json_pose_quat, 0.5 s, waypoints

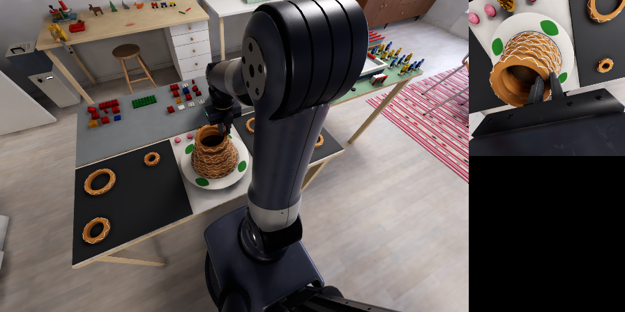R 423 -19 181, -1 1 -100, 0 -100 -1, 16. Base. Camera 5 125 694, 50 -22 -84, -40 -92 0
{"arm": {"position": [0.423, -0.019, 0.181], "rotation": [0.003, -1.000, -0.001, 0.006], "gripper": 0.016}, "base": [0.000, 0.000, 0.000]}

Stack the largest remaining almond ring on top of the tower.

{"arm": {"position": [0.423, -0.019, 0.166], "gripper": 0.014}}
